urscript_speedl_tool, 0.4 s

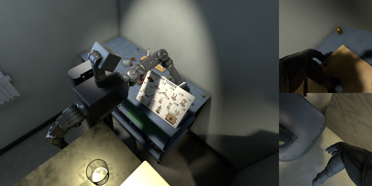R -464 1512 480, -38 78 50, 55 62 -56, 81, tips 13 -10 103, 18 89 104, 3 90 105, -11 90 102, -24 88 86. L 459 1149 929, 0 100 0, -71 0 -70, 64, tips 12 0 105, 20 -76 106, 5 -77 106, -8 -34 55, -18 -33 50. Base. Camera 1952, 3 78 63, 100 -4 0

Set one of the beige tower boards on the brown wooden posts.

speedl(in_tool([0.000, 0.000, 0.000, 0.00, 0.00, 0.00]), a=5) # right
rq_move(0) # right
set_thumb([0.000, 0.000, 0.000]) # right
set_index([0.000, 0.000, 0.000]) # right
set_middle([0.000, 0.000, 0.000]) # right
set_ring([0.000, 0.000, 0.000]) # right
set_little([0.000, 0.000, 0.000]) # right
speedl(in_tool([0.000, 0.000, 0.000, 0.00, 0.00, 0.00]), a=5) # left
rq_move(78) # left
set_thumb([0.000, -0.005, 0.000]) # left
set_index([0.000, 0.008, -0.001]) # left
set_middle([0.000, 0.000, -0.002]) # left
set_ring([0.000, 0.000, 0.000]) # left
set_little([0.000, 0.000, 0.000]) # left
set_base([0.000, 0.000, 0.000])
